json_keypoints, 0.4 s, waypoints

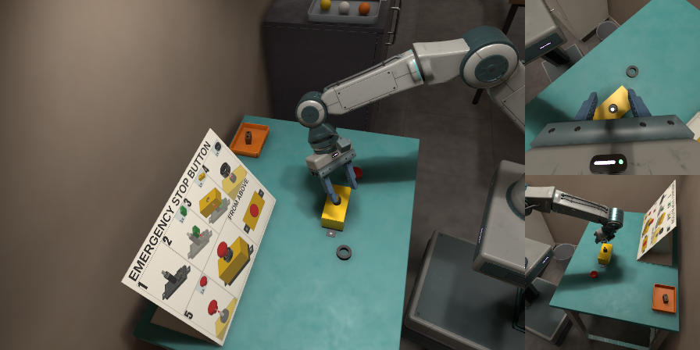R 519 264 129, -47 24 -85, 45 89 0, 56. Base. Camera 349 817 893, 38 -52 -77, -87 -48 -11
{"arm": {"points": [575.4, 235.4, 230.2, 501.5, 230.7, 128.4, 535.7, 298.2, 128.6]}, "base": [0.0, 0.0, 0.000]}

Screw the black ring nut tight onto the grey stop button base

{"arm": {"points": [566.1, 282.9, 235.3, 516.7, 236.5, 129.3, 505.7, 311.4, 128.7]}, "base": [0.2, 0.0, 0.000]}
